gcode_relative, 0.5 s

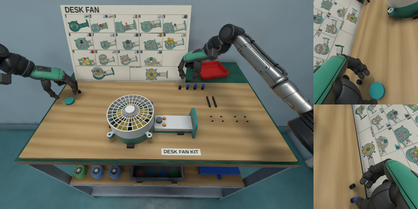R 641 -134 91, -1 0 -100, 55 84 0, 26, tips 15 27 125, 24 67 126, 6 67 125, -10 41 66, -21 39 59. L 567 381 60, 0 0 -100, -49 87 0, 51, tips 14 -14 125, 23 -80 126, 6 -80 126, -10 -40 66, -22 -39 59. Base. Head 0 40. Camera 150 0 469, 66 0 -75, 0 -100 0

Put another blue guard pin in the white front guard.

T1 G91 G1 X5.4 Y-6.7 Z-11.3 A0.1 B0.1 C1.0 S25.8
T2 G91 G1 X0.0 Y0.0 Z0.0 A0.0 B0.0 C0.0 S50.8
